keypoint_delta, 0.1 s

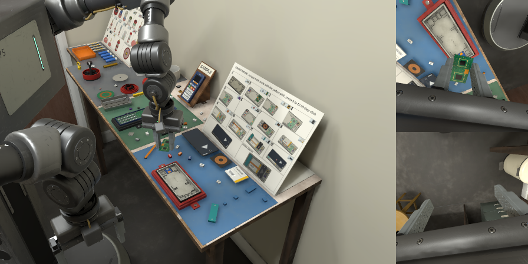R -217 619 414, 0 100 0, 81 0 59, 110. L -98 630 785, 0 100 5, -98 -1 21, 32. Base. Camera 797, 0 60 80, 100 0 0

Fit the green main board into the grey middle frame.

R500500500 L504500491510500508495500491
